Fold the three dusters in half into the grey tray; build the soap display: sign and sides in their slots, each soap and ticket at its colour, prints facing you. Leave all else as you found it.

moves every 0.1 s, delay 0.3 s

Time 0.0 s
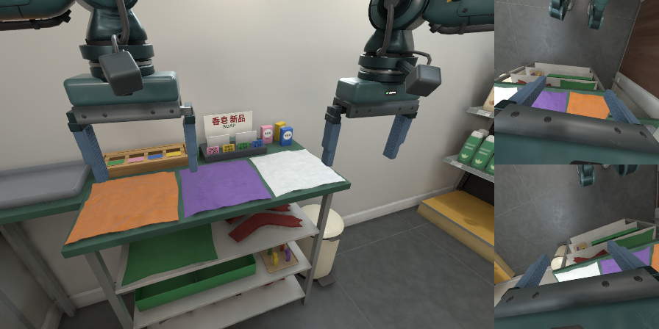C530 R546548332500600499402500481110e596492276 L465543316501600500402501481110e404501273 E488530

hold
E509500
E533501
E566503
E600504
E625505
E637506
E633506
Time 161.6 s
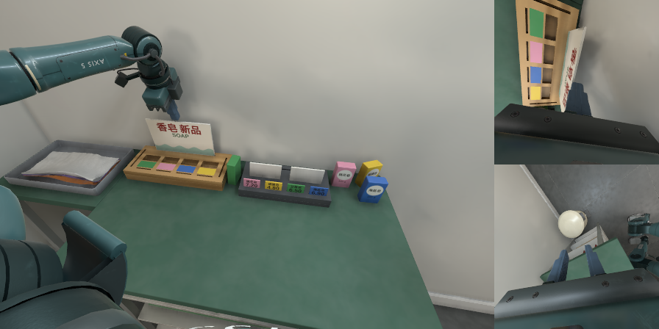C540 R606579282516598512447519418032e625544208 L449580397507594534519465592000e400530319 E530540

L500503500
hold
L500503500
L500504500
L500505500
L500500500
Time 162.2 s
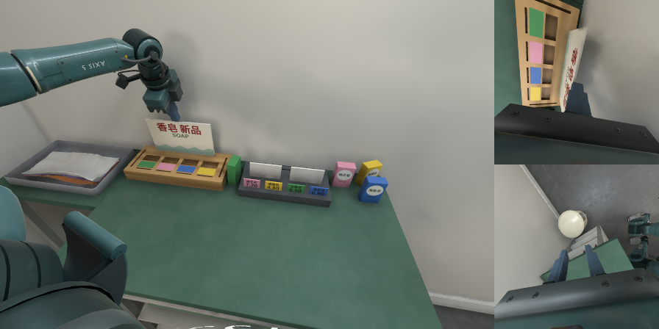C540 R606579282516598512447519418032e625544208 L449581397507594534518465592000e399531319 E530540

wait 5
L500501500
hold
L500501501
L500501501501500499500
L500501502502500499500
L500501502502500500500
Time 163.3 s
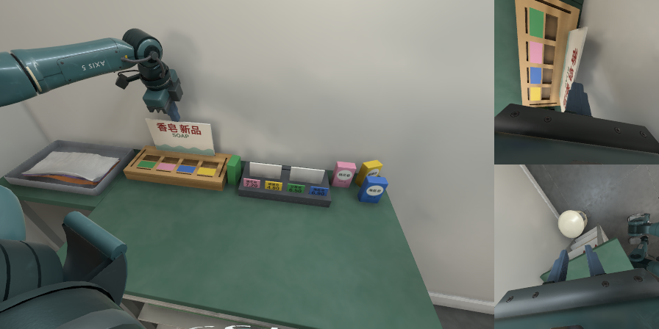C540 R607579282516598512447519418032e625544208 L449581397507594534518465592000e399531319 E530540

L500501502502500500500
L500501501502500500500
L500501502502500500500
L500501502502500499500
L500501502502500499500
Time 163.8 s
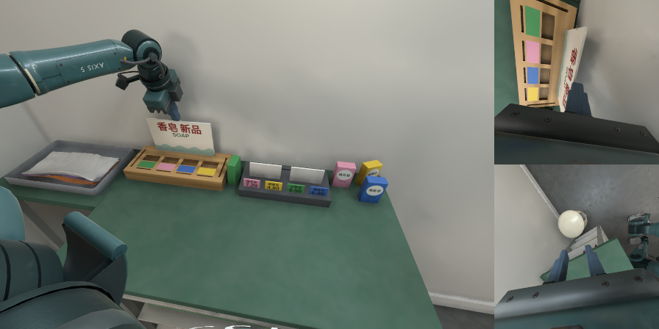C540 R606579282516598512447519418032e625544208 L449581398508593537518462591000e399531319 E530540

L500501502502500500500
L501501502502500500500
hold
L500502501501500500500
hold
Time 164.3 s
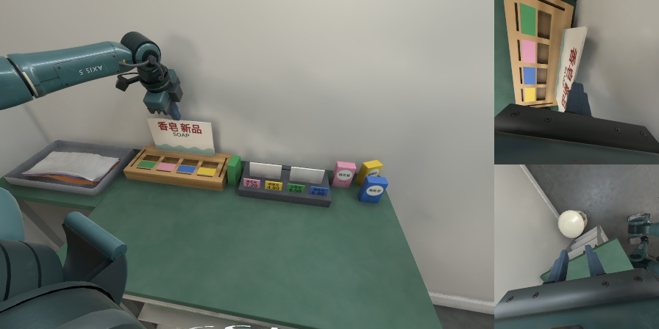C540 R606579282516598512447519418032e625544208 L450581399509591541518458589000e398532318 E530540

L500502500
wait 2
L500500500
L500498500
L500496500
L501494499500500500510
L505493494498499501507
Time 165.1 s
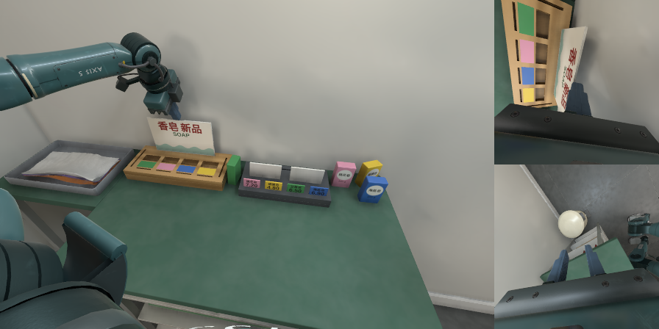C540 R606579282516598512447519418032e625544208 L450581399509590542518457589000e398532318 E530540

L509492488495499502509
L511492485494499503500
L512493485494499504500
L520499486494498504503
L528504486494498505504
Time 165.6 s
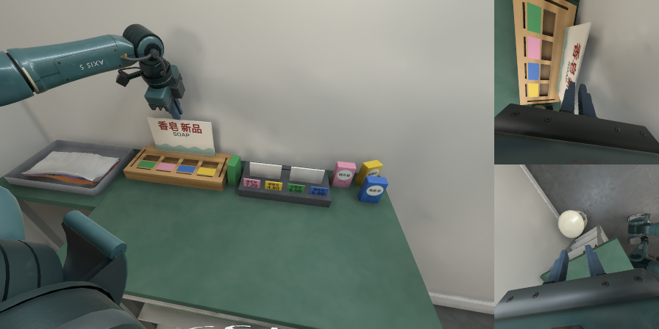C540 R606579282516598512447519418032e625544208 L452577395506593537518463591008e399530319 E530540

L532508486495499506500e525486516
L533508487495499506500
L532507487495499506500
L532508487495499506504
L532508486495499506500
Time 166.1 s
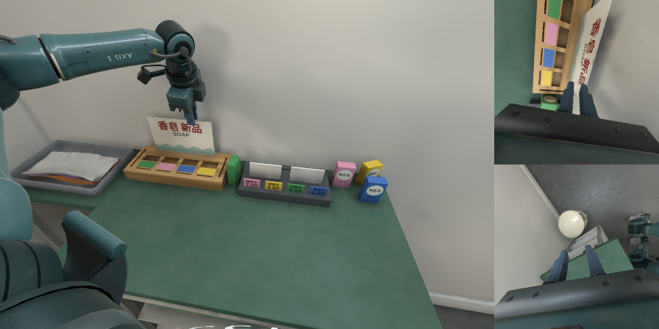C540 R606579282516598512447519418032e625544208 L465578388496596528519473594012e407526324 E530540

L532507486495499506500
L532507487494499506500
L532508487494499506504
L532508486495499506500
L532508487495499505500
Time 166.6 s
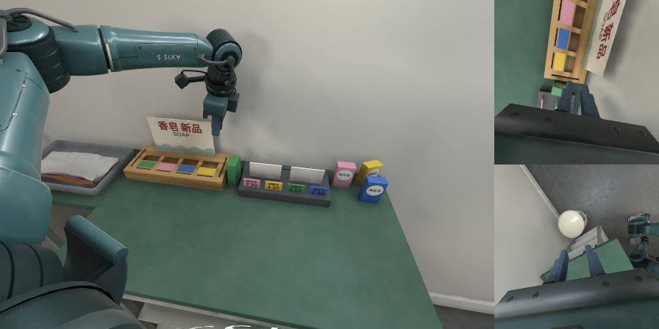C540 R606579282516598512447519418032e625544208 L482582380485597519519484597016e424521331 E530540

L529511489496499505500
L526515491497500505500
L524517493498500504500e532504503
L524517493498500504500
L524518493498500504500
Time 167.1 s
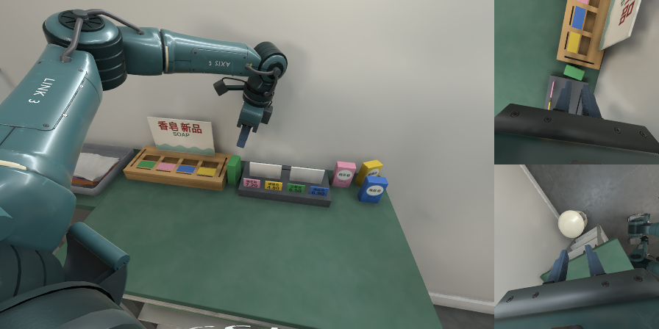C540 R606579282516598512447519418032e625544208 L498588373474596510519495598020e443522336 E530540

L523518494498500504500
L516516496
L508515498
L503515499
L502515499
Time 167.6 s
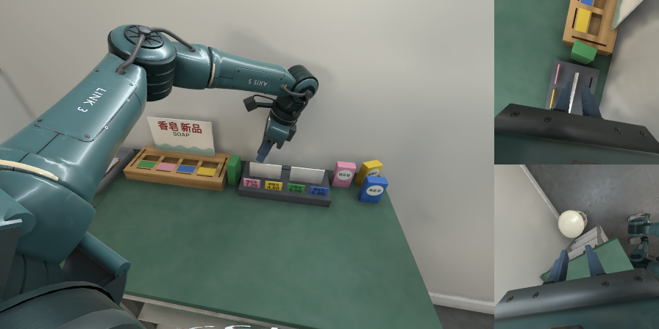C540 R606579282516598512447519418032e625544208 L510597369466594506519500598020e461526336 E530540

L503514500
L503514500
L502509500
hold
hold
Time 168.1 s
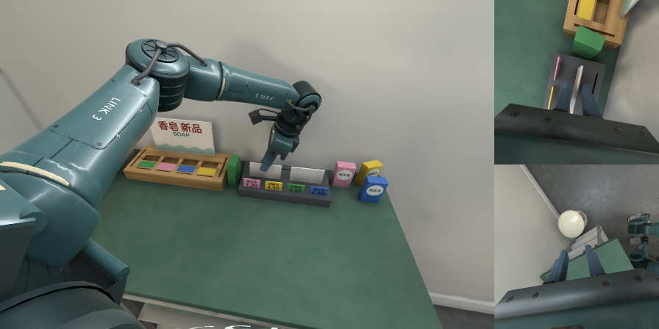C540 R606579282516598512447519418032e625544208 L512605368466594506519500598020e464530337 E530540

L499500500500500500495
hold
L500500500
L500500500500500500495
hold
L500500500500500500497
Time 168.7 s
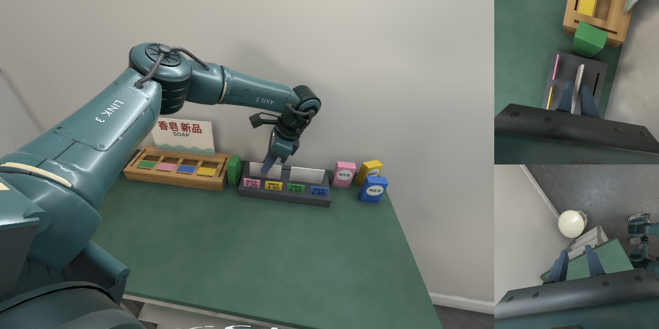C540 R607579282516598512447519418032e625544208 L512606368467594506519500598015e465532337 E530540

hold
L500500500500500500497
hold
hold
L500500500500500500504
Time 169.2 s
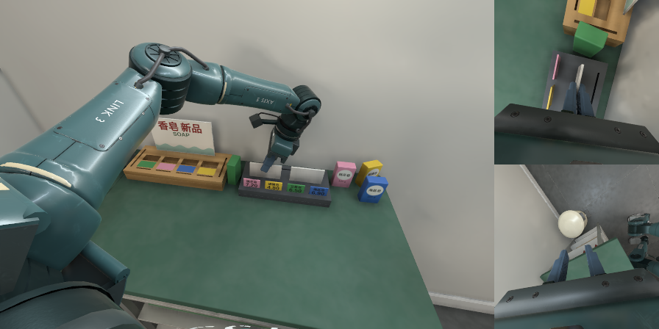C540 R607579282516598512447519418032e625544208 L512606368467594506518500598004e465532337 E530540

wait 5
L500496500
L500492500
L500490500
L500490500
L501490500
L500489500500501500500
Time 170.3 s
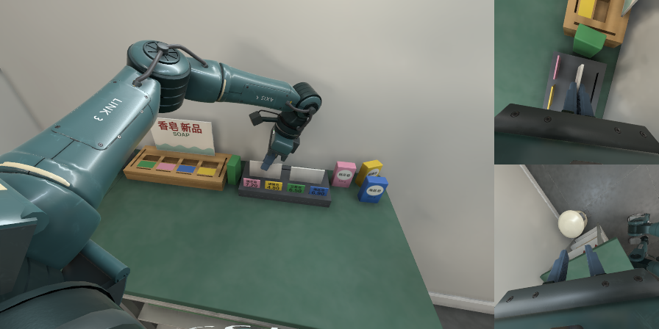C540 R606579282516598512447519418032e625544208 L512604368467594506519500598003e465531337 E530540

L497480500500504500500
L494470501499507500500
L493464501499509500500
L491467501500510500500
L480479502500513501500
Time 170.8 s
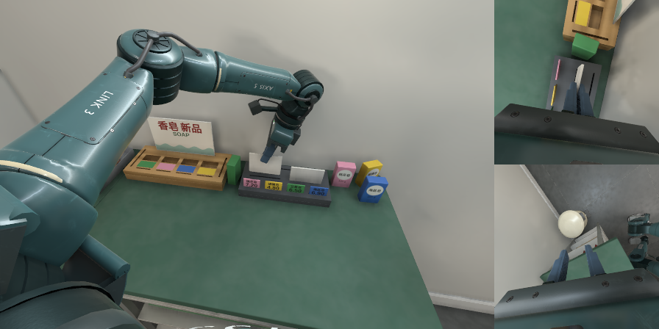C540 R606579282516598512447519418032e625544208 L512596368467594508523500597003e463527336 E530540

L468492503500515501500
L462500504499516500500
L461500504499516500500
L462499504500516500500
L462499503500516500500e458499491
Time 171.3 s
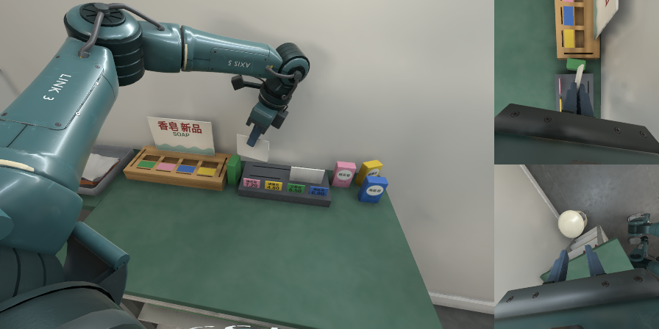C540 R607579282516598512447519418032e625544208 L501585370469594515544500590003e451520336 E530540

L462500504499516500500e460500489
L462500504499516501500
L463500503500516501500
L463499503500517500500
L462500503500517500500
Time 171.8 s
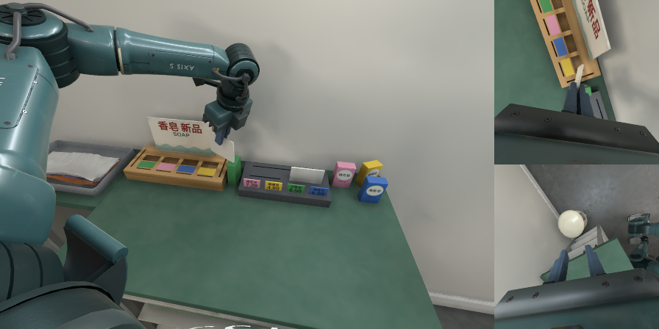C540 R607579282516598512447519418032e625544208 L481585373475594523569500572003e428520332 E530540

L462500504500516500500
L464501506500515500500
L465503507499514501500
L465504508499514501500
L465504508500514500500
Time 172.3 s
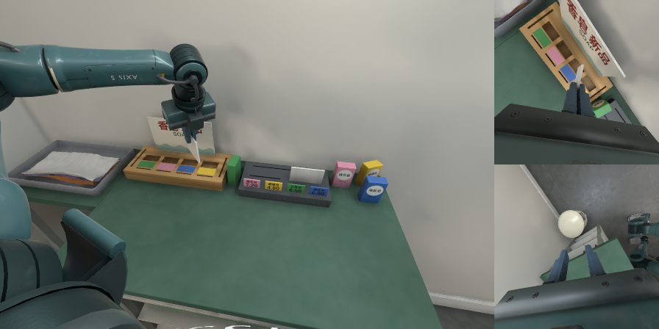C540 R607579282516598512447519418032e625544208 L459585375485594530589500546003e403528321 E530540

L465504508500514500500
L466504508500514500500
L466504508500514500500
L465504507500514500500
L465504507500514500500
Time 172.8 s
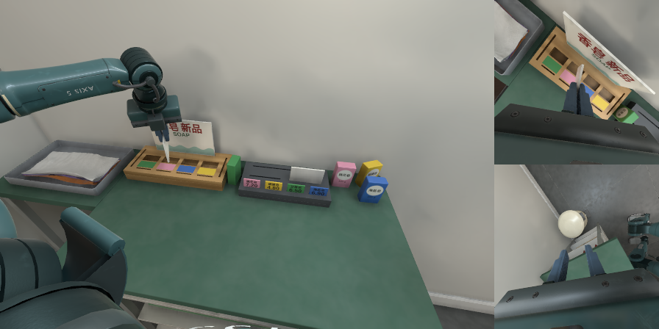C540 R607579282516598512447519418032e625544208 L440587380493594533598500521003e390537310 E530540

L465504508500514501500
L466504508500515500500
L468505507500514500500
L478508508500510500500
L489511508500505501500
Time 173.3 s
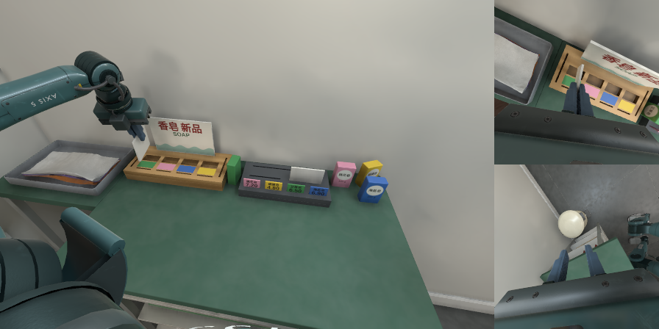C540 R607579282516598512447519418032e625544208 L424589384500594534600500498003e385543302 E530540

L496513509500503501500
L496513509500503500500
L495514509500503500500
L496513508500503500500
L498508505
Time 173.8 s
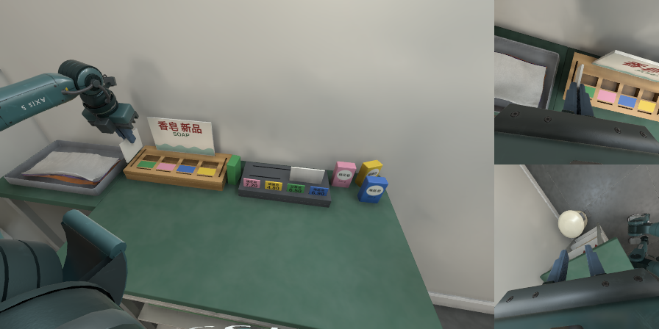C540 R606579282516598512447519418032e625544208 L415595390505594534599500484003e384544301 E530540

hold
hold
L500500500501500500500
L500501502501501499500
L501501502
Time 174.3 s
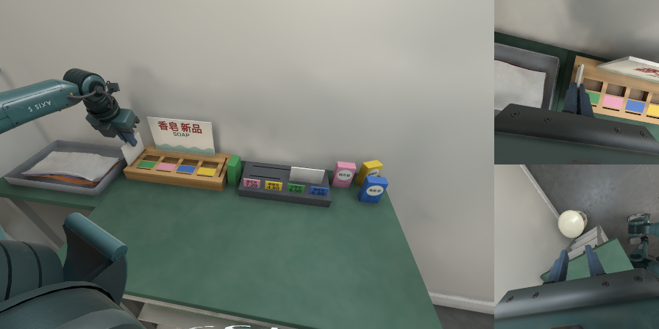C540 R607579282516598512447519418032e625544208 L414598392506594533598500481003e385543303 E530540

L501501502501500499500
L501501502501500499500
L500501502
hold
hold
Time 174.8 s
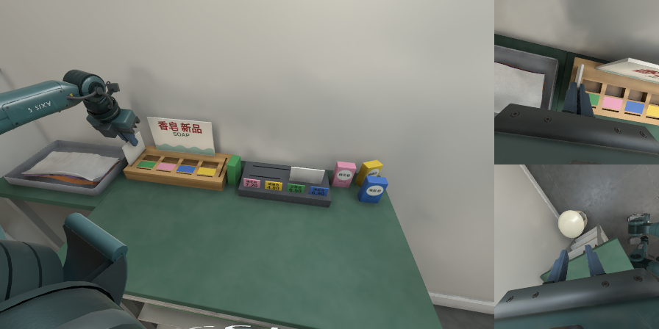C540 R606579282516598512447519418032e625544208 L414599393508593535598499481003e385543303 E530540

hold
L500500500500500499500
L500501500
L500502500
hold
L500501500
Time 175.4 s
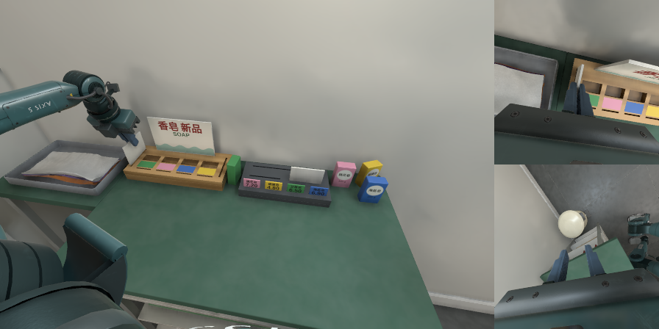C540 R606579282516598512447519418032e625544208 L414599393509593535598498480003e385543303 E530540

L500502500
L500502500
L500502500
L500502500
L500502500
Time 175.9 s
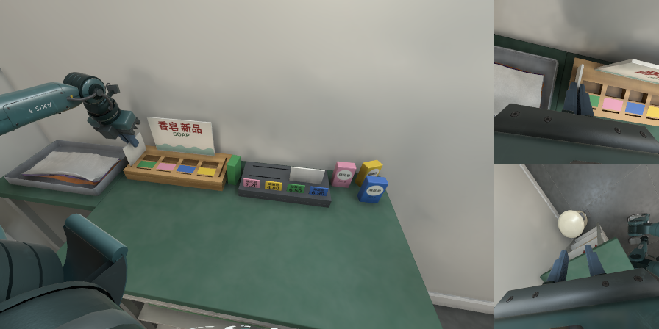C540 R607579282516598512447519418032e625544208 L414600393509593535598498480003e385543303 E530540

L500502500
L500502500
L500502500
L500502500
L500502500
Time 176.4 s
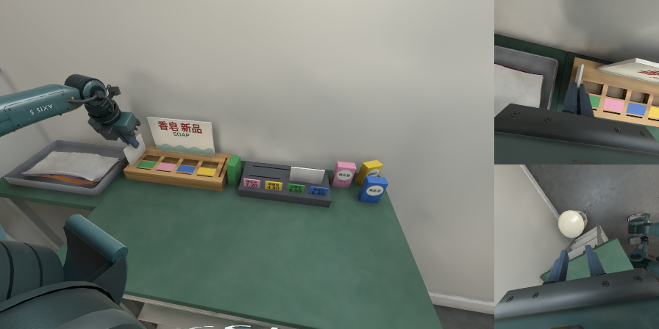C540 R607579282516598512447519418032e625544208 L414601393509593535598498481003e385543303 E530540

L500503500
hold
L500502500
L500502500
L500503500
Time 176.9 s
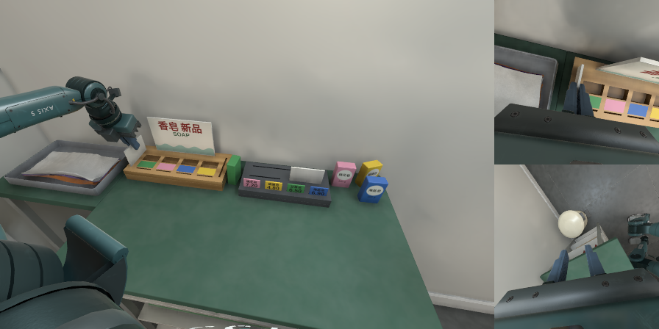C540 R607579282516598512447519418032e625544208 L414602393509593535598498481003e385543303 E530540

hold
L500502500
L500502500
L500503500
L500504500
L500500500
hold
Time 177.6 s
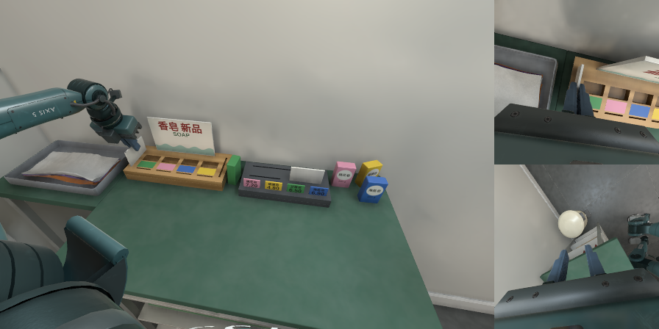C540 R606579282516598512447519418032e625544208 L414603393509593535598498480003e385543304 E530540

hold
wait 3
L500500500500500500510
L500500500500500500506
hold
hold
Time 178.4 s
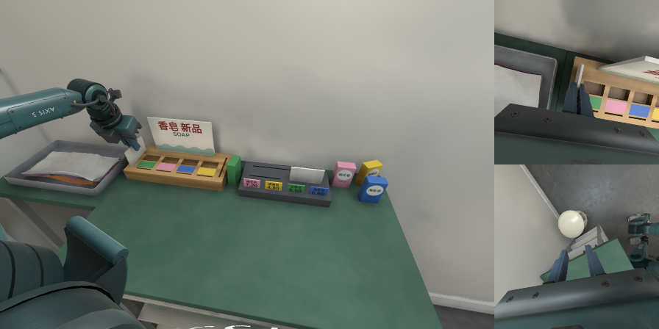C540 R607579282516598512447519418032e625544208 L414603393509593535598498481003e385543303 E530540

L500500500500500500509
hold
hold
hold
L500499500
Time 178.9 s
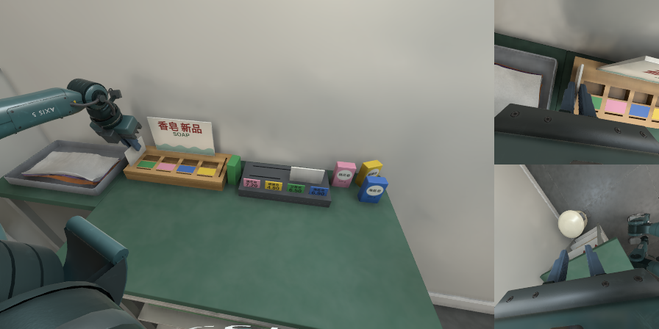C540 R607579282516598512447519418032e625544208 L414603393509593535598498481013e385543303 E530540

L500492498
L500486497
L499483497
L499483497500500500503
L499482497
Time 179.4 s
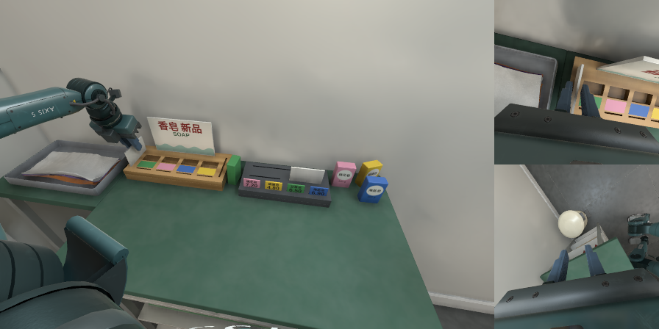C540 R607579282516598512447519418032e625544208 L414602393509593535598498480017e385543303 E530540

L500484498
L500490499
hold
hold
L503500499500499500500
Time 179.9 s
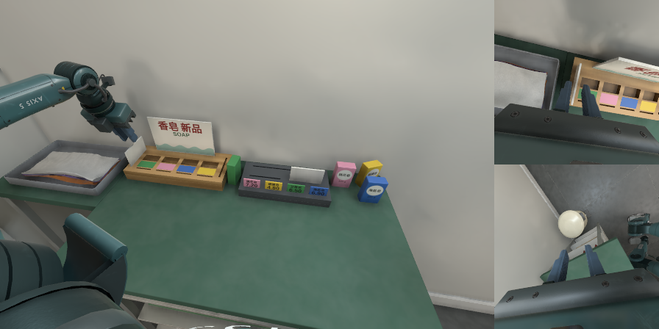C540 R607579282516598512447519418032e625544208 L414592391509593535598498480020e384544301 E530540

L515499496500494500500
L528497492500488500500
L536496490500485500500
L537497489500485500500
L536497489499485500500
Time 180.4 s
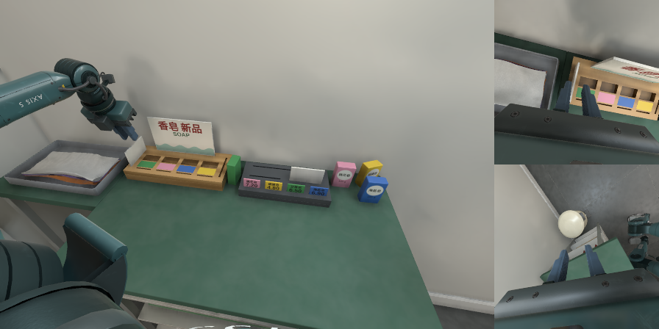C540 R607579282516598512447519418032e626544208 L416592390508593535599498484020e384543301 E530540

L536496489499485500500
L536496490500485501500
L536496489500485501500
L536497489499485500500e519486521
L536497489499485500500e522482522
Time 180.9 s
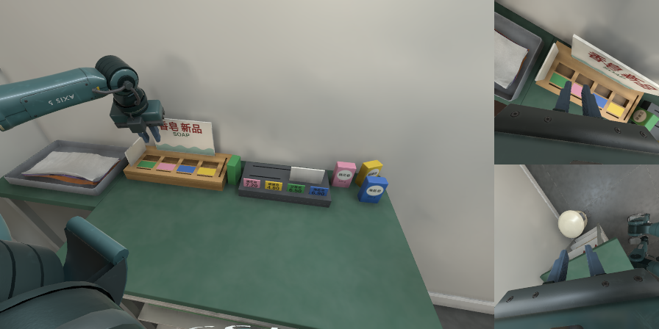C540 R607579282516598512447519418032e626544208 L435590384498594535599498511020e388540308 E530540

L536496489500485500500
L536496489500485500500
L538499491500486500500
L540502494500486500500
L540503495500486499500
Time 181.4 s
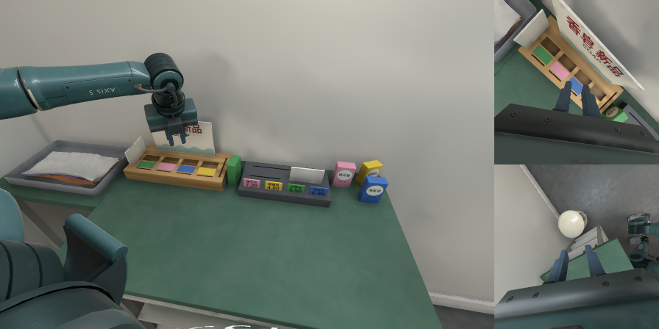C540 R606579282516598512447519418032e625544208 L454588378487594532593500538020e399532319 E530540

L540503495500486499500
L540502495500486500500e542490518
L540503495500486500500
L541502495501486500500
L541503494501487499500
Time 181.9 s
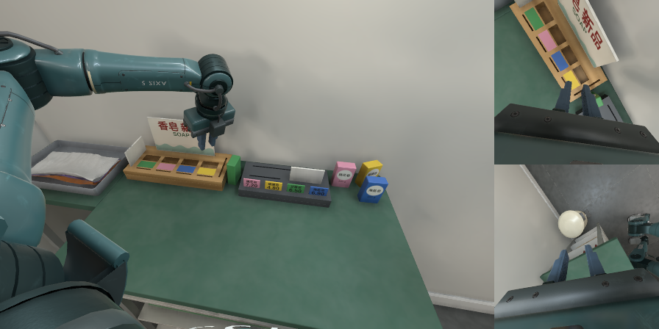C540 R607579282516598512447519418032e626544208 L475589374479594528580500560020e418527330 E530540

L540503494500487499500
L540503494500486500500
L541503494500486500500
L541503494500487500500
L541502495501487499500
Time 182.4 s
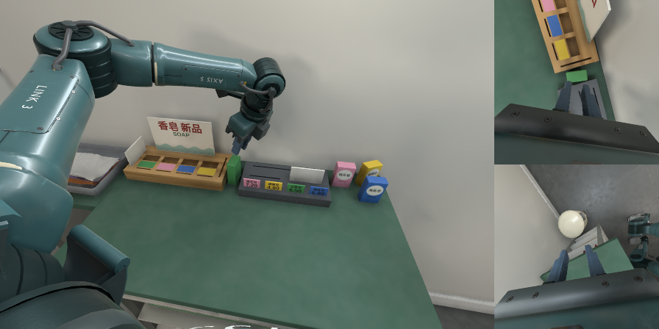C540 R607579282516598512447519418032e625544208 L499591370473594521560500580020e446525337 E530540

L540503495501486500500
L541503494500486500500
L540503494500487500500
L534507495501490499500
L529511497501492499500
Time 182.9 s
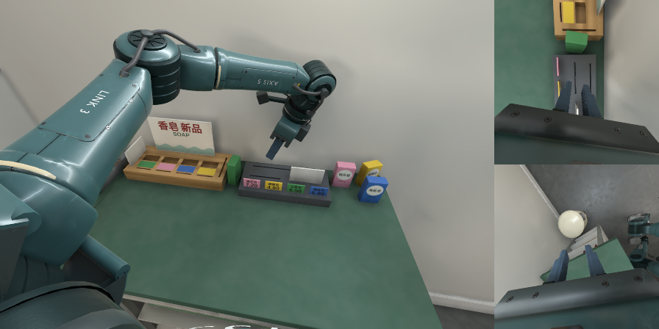C540 R607579282516598512447519418032e626544208 L521592366468594513537500593020e471529335 E530540

L526513498500493500500
L525513498500494500500
L516512499
L506512500
L501512501
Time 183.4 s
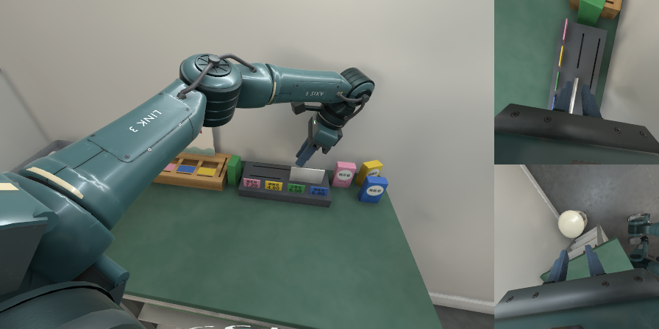C540 R607579282516598512447519418032e626544208 L536596363466594507521500598020e487535329 E530540

L501512501
L501512500
L500512500
L500508500
hold
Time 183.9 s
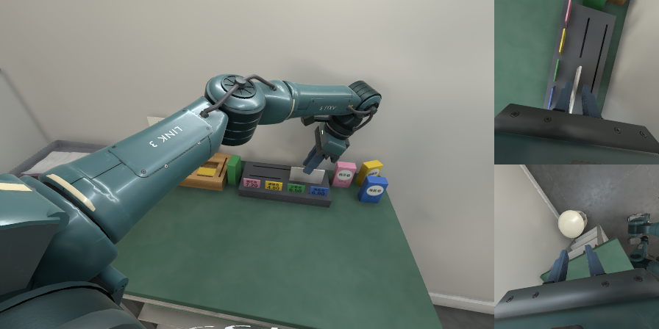C540 R606579282516598512447519418032e625544208 L541603363466594506519500598020e493540326 E530540

hold
hold
L500500500500500500495
hold
L500500500500500500495
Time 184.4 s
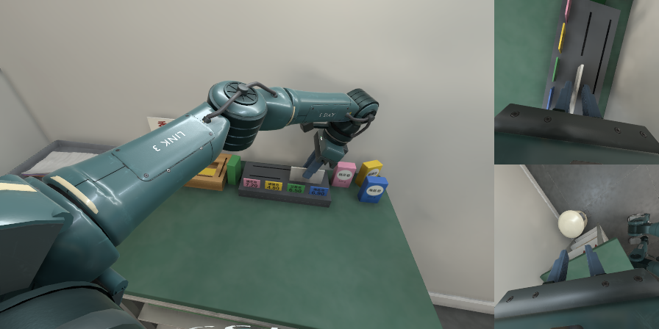C540 R607579282516598512447519418032e625544208 L541606363466594507519500598020e493542325 E530540

hold
L500500500500500500497
hold
L500500500500500500497
hold
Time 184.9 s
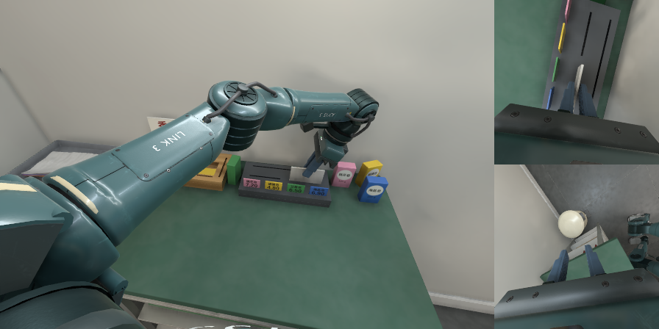C540 R607579282516598512447519418032e625544208 L541606363466594507519500598005e493542325 E530540

hold
hold
hold
L500500500500500500504
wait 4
L500496500
L500492500
L500490500
L500490500
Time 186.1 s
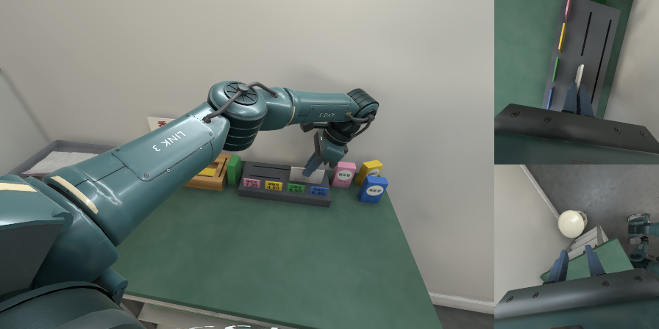C540 R607579282516598512447519418032e625544208 L541606363466594506519500598003e493542325 E530540

L500490500
L498490500
L492485502501503500500
L485478504501506500500
L480475505500508499500
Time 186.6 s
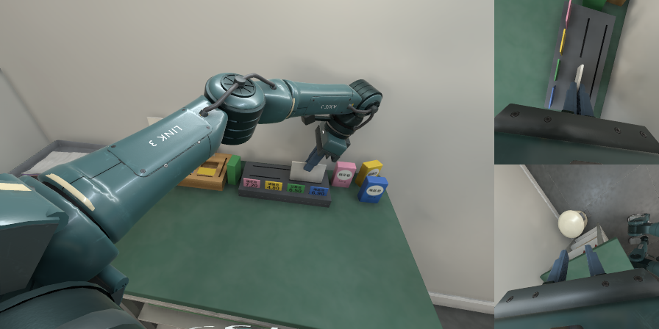C540 R606579282516598512447519418032e625544208 L541601363466594506519500598003e493539326 E530540

L479475504500508499500e472477511
L480476504500508500500
L481477504500508500500
L480486505500511500500
L479495505500515501500
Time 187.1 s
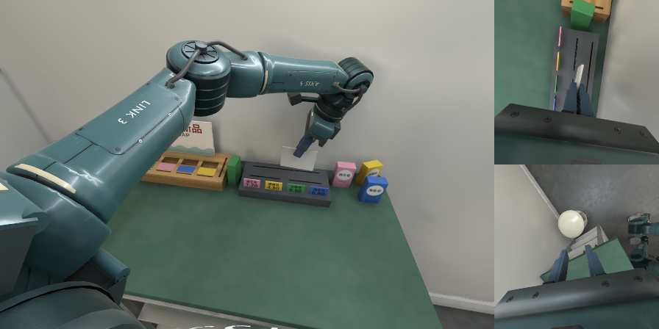C540 R607579282516598512447519418032e626544208 L531588365469594512532498595003e478527332 E530540

L479500505500517501500
L480500505500518500500
L480500504499518500500
L480500504499517501500
L480500504500517501500
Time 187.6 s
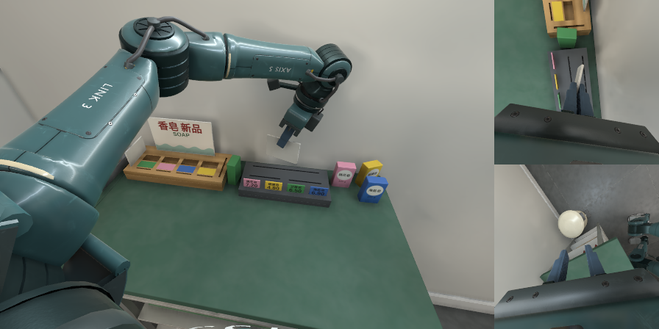C540 R606579282516598512447519418032e625544208 L521584368472594520553498585003e467524335 E530540

L480500504500517500500
L480500504500518500500
L480500504500518500500
L480500504500517500500
L480500504500517501500
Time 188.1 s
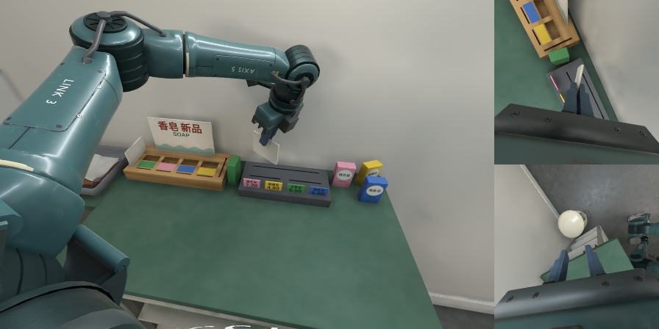C540 R607579282516598512447519418032e625544208 L511584370480594528578498563003e451522336 E530540

L481500504500517501500
L480500504500517500500
L480500504499518500500
L480500504500518500500
L481501504500516500500
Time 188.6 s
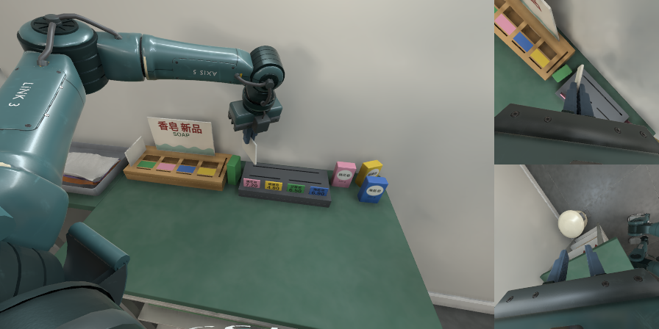C540 R606579282516598512447519418032e625544208 L500584373489594534594498535003e436523335 E530540

L482503504500516500500
L482503505500516501500e476503490
L481503505500515501500
L481503505500515500500
L482505505500514500500
